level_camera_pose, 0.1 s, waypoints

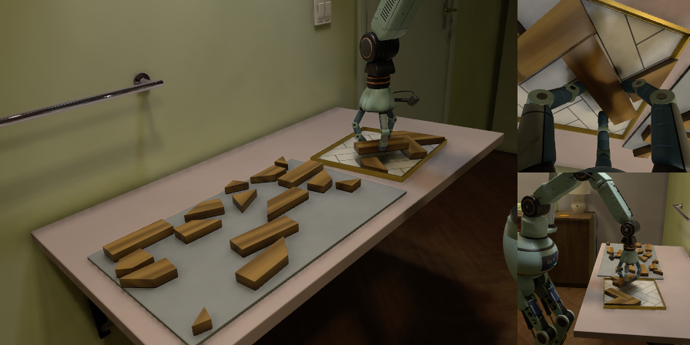R 286 420 1112, 0 100 0, -82 0 -57, 58, tips 0 -38 146, 34 18 147, -31 17 146. Base. Camera 478, -4 40 92, 100 9 0
R572605528500600500418500443058t500500500i500500500m500500500 B500500500

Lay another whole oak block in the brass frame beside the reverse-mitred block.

R572605529500600501418500443044t500506499i488493497m509496498
